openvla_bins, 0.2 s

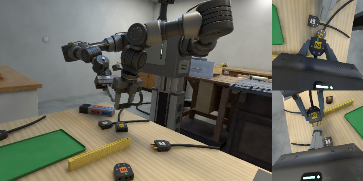R -101 37 816, 37 80 -47, -84 7 -54, 0. L -54 60 747, -22 86 46, 84 -7 54, 49. Base. Camera 368, 8 -97 -24

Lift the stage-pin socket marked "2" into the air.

128 128 128 128 128 128 2 128 128 128 128 128 128 91 128 128 128
